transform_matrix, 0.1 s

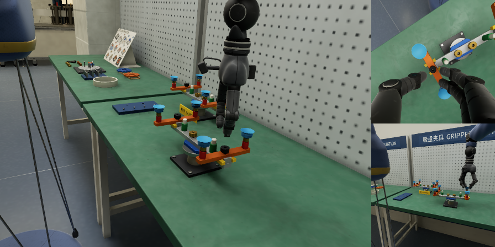R 567 -539 187, 1 0 -100, 53 85 0, 28, tips 0 -26 176, 15 24 178, -15 24 178. Base. Camera 152 -1046 446, 46 80 -38, 88 -48 6
matrix: -0.851 0.525 0.006 0.567 0.526 0.851 0.002 -0.539 -0.005 0.005 -1.000 0.187; gripper: 0.028; thumb: 0.000 -0.026 0.176; index: 0.015 0.024 0.178; middle: -0.015 0.024 0.178
base: 0.000 0.000 0.000

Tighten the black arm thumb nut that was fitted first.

matrix: -0.830 0.558 0.007 0.568 0.558 0.830 -0.001 -0.541 -0.007 0.003 -1.000 0.180; gripper: 0.027; thumb: 0.000 -0.025 0.176; index: 0.015 0.025 0.178
